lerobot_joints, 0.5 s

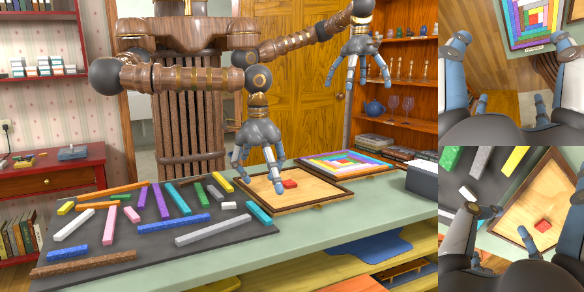R joints 21 87 -93 93 86 -86 -12, 681 27 74, 1 1 -100, 9 100 1, 52, tips 0 -36 178, 145 0 158, 0 36 179, -145 0 158. L joints 97 103 -75 117 108 -96 148, 465 553 297, 0 0 -100, 57 -82 0, 195, tips 0 110 179, 110 0 179, 0 -110 179, -110 0 179. Torso joints 313. Camera 1461 -349 418, -91 30 -27, 32 95 -4
{"right_j1.pos": 20.6, "right_j2.pos": 86.7, "right_j3.pos": -93.1, "right_j4.pos": 93.1, "right_j5.pos": 86.2, "right_j6.pos": -86.3, "right_j7.pos": -12.0, "right_grip.pos": 27, "right_thumb_x.pos": 0.0, "right_thumb_y.pos": -36.1, "right_thumb_z.pos": 178.4, "right_index_x.pos": 145.5, "right_index_y.pos": 0.0, "right_index_z.pos": 157.9, "right_middle_x.pos": 0.2, "right_middle_y.pos": 35.6, "right_middle_z.pos": 178.5, "right_ring_x.pos": -145.5, "right_ring_y.pos": 0.0, "right_ring_z.pos": 157.9, "left_j1.pos": 96.9, "left_j2.pos": 103.3, "left_j3.pos": -75.5, "left_j4.pos": 117.3, "left_j5.pos": 108.5, "left_j6.pos": -96.2, "left_j7.pos": 148.0, "left_grip.pos": 100, "left_thumb_x.pos": 0.0, "left_thumb_y.pos": 109.7, "left_thumb_z.pos": 178.8, "left_index_x.pos": 109.8, "left_index_y.pos": 0.0, "left_index_z.pos": 178.8, "left_middle_x.pos": 0.0, "left_middle_y.pos": -109.7, "left_middle_z.pos": 178.9, "left_ring_x.pos": -109.8, "left_ring_y.pos": 0.0, "left_ring_z.pos": 178.8, "t1.pos": 313.4}

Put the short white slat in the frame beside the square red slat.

{"right_j1.pos": 29.0, "right_j2.pos": 86.0, "right_j3.pos": -94.2, "right_j4.pos": 94.9, "right_j5.pos": 85.1, "right_j6.pos": -85.7, "right_j7.pos": -11.5, "right_grip.pos": 27, "right_thumb_x.pos": 0.0, "right_thumb_y.pos": -36.2, "right_thumb_z.pos": 178.4, "right_index_x.pos": 145.8, "right_index_y.pos": 0.0, "right_index_z.pos": 157.5, "right_middle_x.pos": 0.2, "right_middle_y.pos": 35.8, "right_middle_z.pos": 178.5, "right_ring_x.pos": -145.8, "right_ring_y.pos": 0.0, "right_ring_z.pos": 157.5, "left_j1.pos": 96.9, "left_j2.pos": 103.2, "left_j3.pos": -75.6, "left_j4.pos": 117.3, "left_j5.pos": 108.4, "left_j6.pos": -96.2, "left_j7.pos": 147.9, "left_grip.pos": 100, "left_thumb_x.pos": 0.0, "left_thumb_y.pos": 109.7, "left_thumb_z.pos": 178.8, "left_index_x.pos": 109.8, "left_index_y.pos": 0.0, "left_index_z.pos": 178.8, "left_middle_x.pos": 0.0, "left_middle_y.pos": -109.7, "left_middle_z.pos": 178.9, "left_ring_x.pos": -109.8, "left_ring_y.pos": 0.0, "left_ring_z.pos": 178.8, "t1.pos": 313.7}
